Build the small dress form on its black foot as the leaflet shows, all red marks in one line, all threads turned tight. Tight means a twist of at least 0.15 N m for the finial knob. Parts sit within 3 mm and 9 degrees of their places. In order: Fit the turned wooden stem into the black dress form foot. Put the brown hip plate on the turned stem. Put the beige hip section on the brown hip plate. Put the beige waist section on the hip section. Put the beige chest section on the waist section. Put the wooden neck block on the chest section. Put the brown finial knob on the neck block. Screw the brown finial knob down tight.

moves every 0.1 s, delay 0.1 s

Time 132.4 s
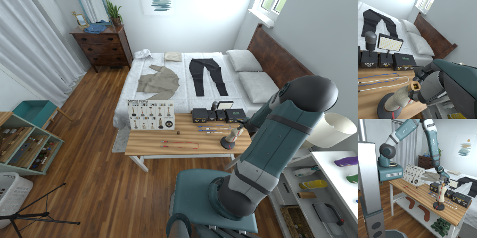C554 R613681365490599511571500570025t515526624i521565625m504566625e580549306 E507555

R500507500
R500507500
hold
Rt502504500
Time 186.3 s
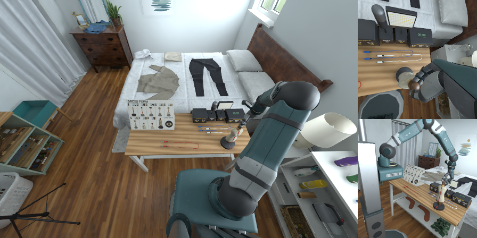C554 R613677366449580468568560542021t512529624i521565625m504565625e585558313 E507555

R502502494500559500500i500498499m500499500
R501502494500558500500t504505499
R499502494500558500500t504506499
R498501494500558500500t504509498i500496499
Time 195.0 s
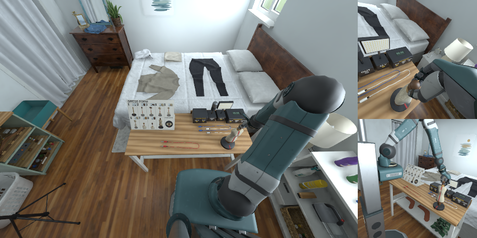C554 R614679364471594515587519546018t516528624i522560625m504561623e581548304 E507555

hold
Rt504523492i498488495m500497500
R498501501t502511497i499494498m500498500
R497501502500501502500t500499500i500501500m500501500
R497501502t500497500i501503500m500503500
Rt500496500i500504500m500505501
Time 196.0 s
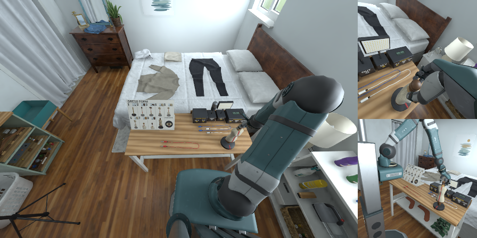C554 R613679364470594516587520545037t516520625i522572626m504572625e580548305 E507555

hold
Rt500501500
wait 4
R499499501497492497500
R499499502494480492500
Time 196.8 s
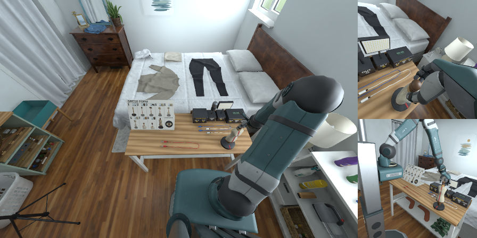C554 R613679364470594515586520546038t516520625i521573626m504573625e580548305 E507555

R498498503491468486500
R496498503489460483500
R495498503488457481500
R495499502488456481500
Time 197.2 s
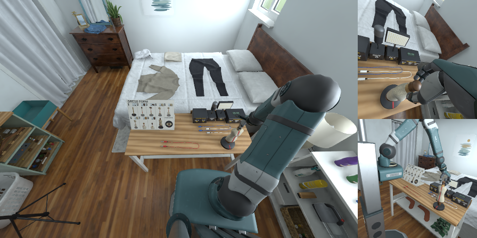C554 R613679365490599490558514580038t516520625i521573626m504573625e579548305 E507555

R495500502489459482500
R496501501490463484500
R497501500493476490500
R498500500497490496500
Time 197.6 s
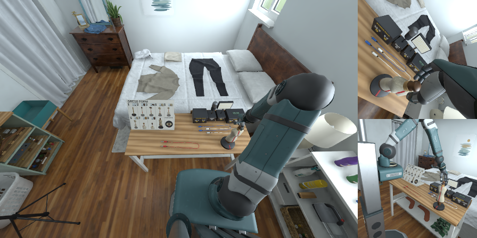C554 R612679364525594478508520598038t516520625i521573626m504573625e576548307 E507555

hold
R500500500
R500500500500500500500
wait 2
R501500500t500502500i500498500
Rt500507499i499495499m500499500
Rt500504499i500497499
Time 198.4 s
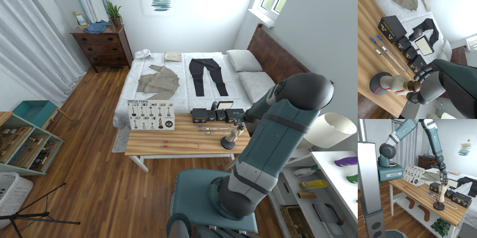C554 R612679365526594478506521598037t516521625i521573626m504573625e576548307 E507555

Rt499500500i499500500
Ri500502500
hold
Rt500505500i500495500m500495500
Rt500512500i500489500m500489500
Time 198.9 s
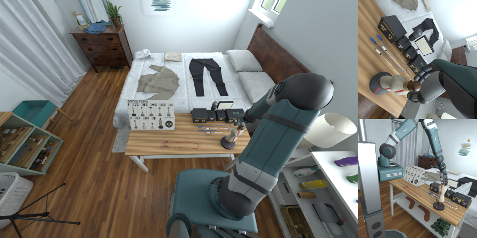C554 R613679365526594478506521598034t515523624i521571625m504572625e576548307 E507555

Rt500512500i500489500m500489500
Rt500505500i500495500m500495500
Rt501507497i500498498m500502499
Rt502516494i500492496m500500498
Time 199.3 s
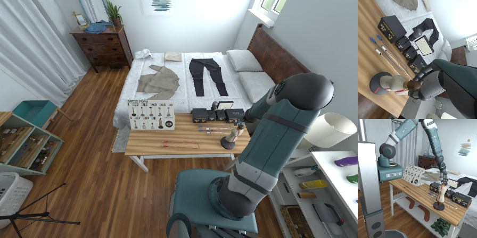C554 R613678365526594478506521598020t515528625i521564626m504563626e576548307 E507555

R500501500t503522491i499489495m500497497
hold
Rt502522492i499487496m501494498
R501501501500501500500
R501502501500503502500t503522493
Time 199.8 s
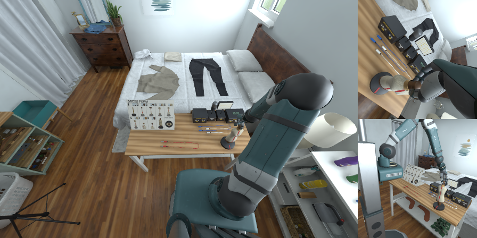C554 R612679365526594478506521598019t515530624i521563624m504564624e576548307 E507555

R502502501501511506500m500495499
R504502501501520510500
R504502501502525512500
R504502500503526512500
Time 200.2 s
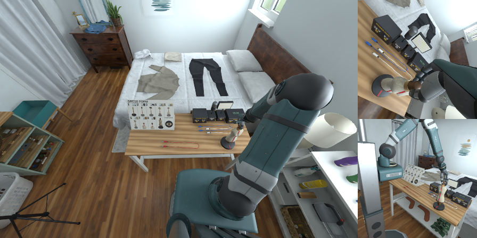C554 R612679365515596477520520596018t513529624i521562624m504562624e577548307 E507555

R505502499504527511500t507524492i500489497m500497499
R505502499505527511500
R504502498506527510500t509524492
R504502498507527510500
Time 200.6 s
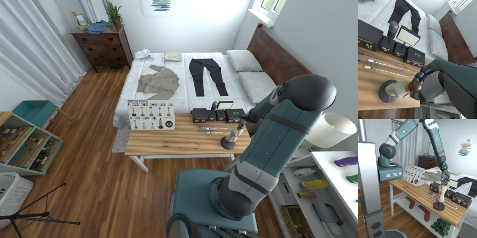C554 R613679365488598484555520581018t510529624i522561624m504563624e579549307 E507555

R503502498508527509500
R503502497508526509500t510524492m500495499
R502502497509525509500
R502502497509523508500
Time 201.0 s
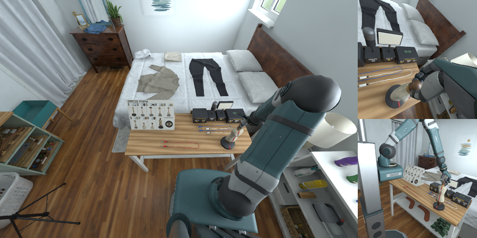C554 R613679365474596503579519558017t511530624i522560625m504564624e580548305 E507555

R501502498506515505500t511524492
hold
R500502500500502501500
hold
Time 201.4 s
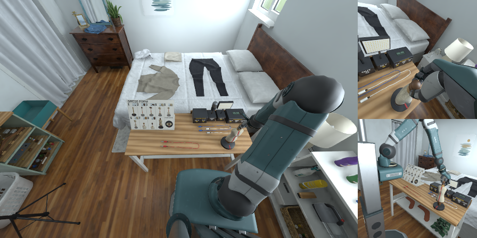C554 R613679364471594515587520546018t512530624i522561625m504564624e580548305 E507555

hold
R500500500500500500500
hold
Rt510522492i498488496
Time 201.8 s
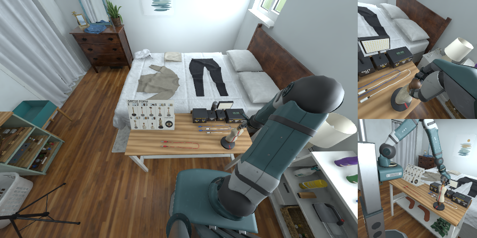C554 R613679364471594516587519546018t514531624i522562625m504565625e580548304 E507555

hold
Rt508519493i498489496
R500500501t503508498i500495498m500498499
R500500501499501501500t500499500i501500500m500501500
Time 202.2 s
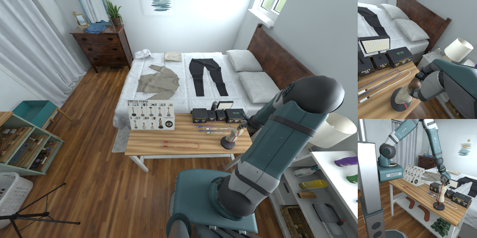C554 R613679364471594516587519546018t515531624i521562625m504564625e580548305 E507555

Rt500497500i501503500m500503500
R500500501500501501500t500496500i500505500m500505500
Rt501491500i500510500m500509501
Rt501491500m500506501
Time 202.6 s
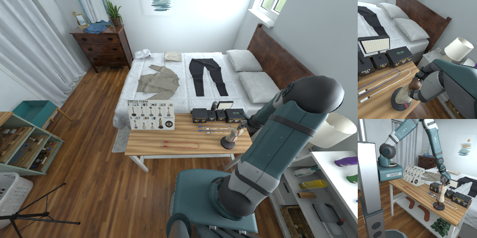C554 R613679364470594516587520545026t514526624i522566625m504568625e580548305 E507555

Rt501495500i499505500
hold
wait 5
R500500500500499500500
R499500501497490496500
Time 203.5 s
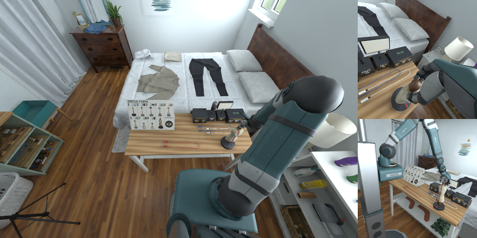C554 R613679364470594516587521545038t515520624i521573625m504573626e580548305 E507555

R499499502494479491500
R498498503491468486500
R496497503489460483500
R495498503487456481500
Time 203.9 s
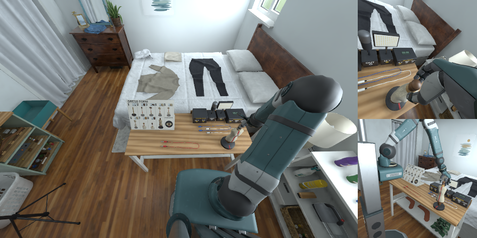C554 R613679364483598497569514571038t515520624i521573625m504573626e579548305 E507555

R495500502487455481500
R495501502489459482500
R496501501491465485500
R497500500494478490500
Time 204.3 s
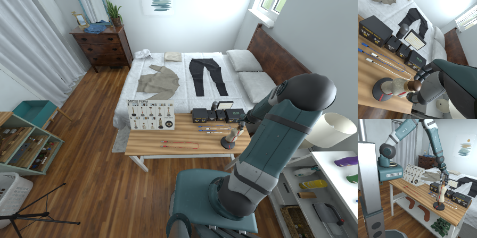C554 R613679365518596479519518597038t515520624i521573625m504573626e577548307 E507555

R499500500498491496500
R500500501499498499500
hold
R499500500500500500500
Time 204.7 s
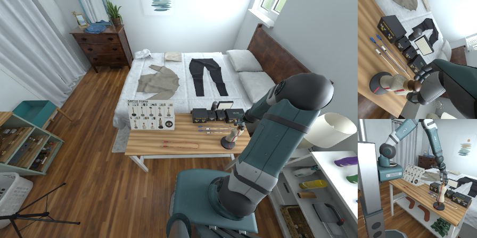C554 R613679365526594478506521598038t515520624i521573625m504573626e576548307 E507555

hold
hold
hold
Rt500510500i500492500m501490500
Rt500512500i500489500m501487500
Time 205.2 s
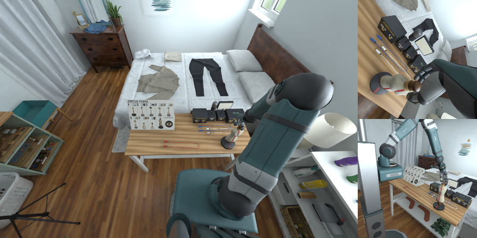C554 R612679365526594478506521598038t515520624i521573625m504573626e576548307 E507555

Rt500512500i500489500m500487499
Rt500509500i500493500m500494499
Rt500505498i500497499m500498498
Rt501514495i499492497m500495497
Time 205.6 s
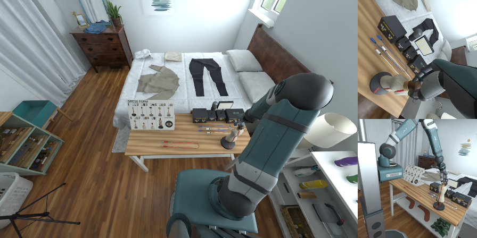C554 R612679365526594479506521598020t515529625i521564626m504562626e576548307 E507555

Rt502522491i499487495m500492496
Rt502522492
Ri500487496m501491497
R501499500t501517495i500489497m501493498
R501500500t501519494i500488496
R501501500500502501500t501522493i499487496m500492497
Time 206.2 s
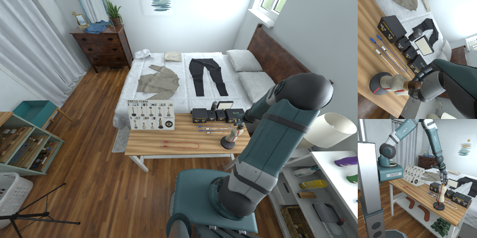C554 R612679365526594479506520598018t516530624i521563625m504562626e576548307 E507555

R501502500500506504500t501517495i499490497m500494498
R502501500501515508500t501519494i499489496m500494497
R503501500502522511500t502522493i499488496m501493497
R504501499502525512500t503524492i499487496m501492497
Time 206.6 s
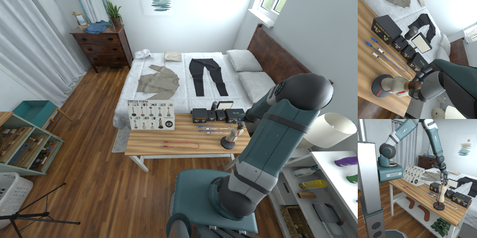C554 R612679365512597477523519595018t513529624i521562625m504562625e577549307 E507555

R504501499503526512500t505524491i499488496
R504501498504526511500
R504502497505526511500t508525491i499491496
R503502496505526510500
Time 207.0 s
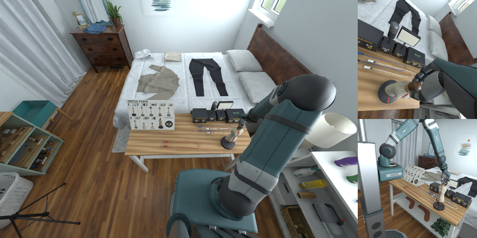C554 R613679365490598484554519582017t510529624i521559624m504562625e579549307 E507555

R503502496506527510500
R502502496507527510500t511525492
R501502495508526509500
R501502495509525509500t514525492
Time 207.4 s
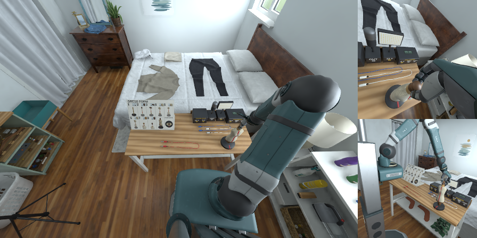C554 R613679365476597500576519562018t508529624i521560624m505563625e579548306 E507555

R500503495508521507500
R500502497504512504500m500488496
hold
R499501500499501501500
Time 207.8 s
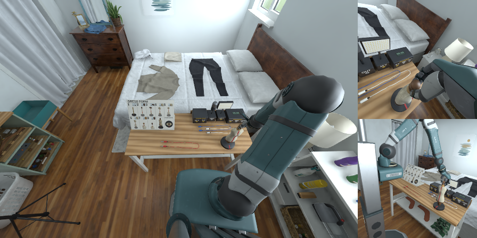C554 R613679365471594516587519546018t511530624i521562625m505564626e580548304 E507555

Rt513524491i500488496
hold
hold
Rt508515496i499493498m500492498
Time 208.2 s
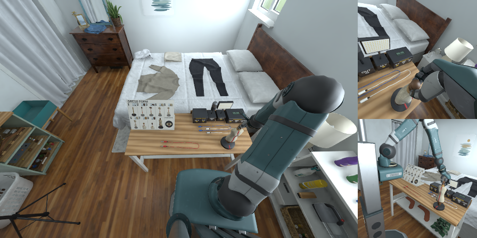C554 R613679364470594516587520546018t512530624i522562625m505564626e580548305 E507555

Rt501502500i499499500m500499500
Rt500498500i499502500m500502500
Rt500496500i500504500m500504500
Rt501492500i500508500m500508500
Rt502491500i500511500m500511500
